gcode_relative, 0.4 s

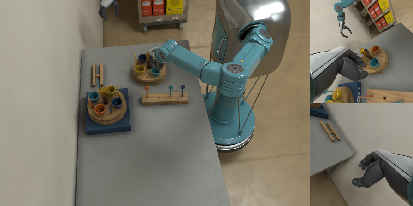R 673 -255 137, -1 0 -100, 95 32 -1, 44, tips 15 17 125, 21 76 126, 5 76 125. L 475 168 164, 3 0 -100, -41 91 -2, 14, tips 15 -32 124, 21 -61 125, 4 -62 126. Base. Camera 576 1094 1170, -5 -58 -81, -99 12 -2

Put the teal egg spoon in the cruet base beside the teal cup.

T1 G91 G1 X0.0 Y0.0 Z0.0 A0.0 B0.0 C0.0 S44.6
T2 G91 G1 X-31.9 Y46.0 Z-5.2 A0.4 B1.2 C-16.3 S13.5
